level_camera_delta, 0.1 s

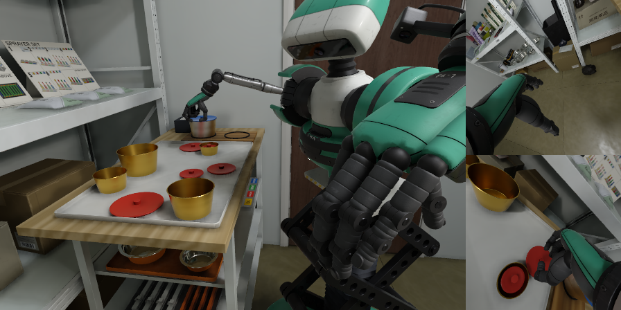R -173 269 1248, 1 100 1, -99 1 14, 15, tips 17 26 107, 17 68 108, 7 44 74, -10 40 66, -22 39 59. L 122 146 214, 0 100 0, 96 0 29, 96, tips 15 12 123, 21 -106 124, 4 -106 125, -13 -107 122, -28 -104 102. Base. Camera 414, -1 32 95, 100 4 0

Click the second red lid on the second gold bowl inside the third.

R500506443499482499501t500500500i500500500m500500500r500500500l501500499 L500499500 B500500500
